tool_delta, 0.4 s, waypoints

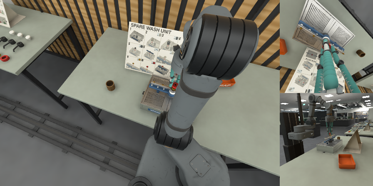R 179 569 370, 0 100 0, -55 0 -83, 29. Base. Camera 1579, 0 87 49, 100 0 0

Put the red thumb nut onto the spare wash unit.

R502501501500500596471 B500500500
